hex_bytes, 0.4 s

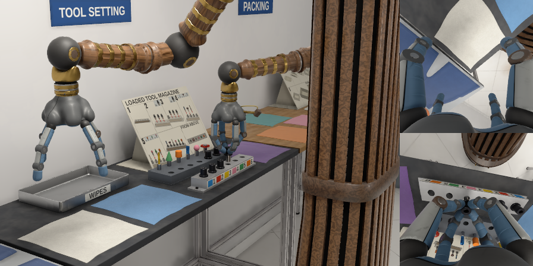R 104 547 1965, 0 100 0, -92 0 -38, 17, tips 0 -18 177, 18 0 178, 0 18 178, -19 0 178. L -332 417 1358, 0 100 0, 55 0 84, 195, tips 0 110 179, 110 0 179, 0 -110 179, -110 0 179. Base. Camera 648, 0 24 97, 100 0 0

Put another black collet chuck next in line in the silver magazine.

808809828800800800FD4800800800800800800800800800800800800800800800800800800000800800800800800800800800800800800800800800800
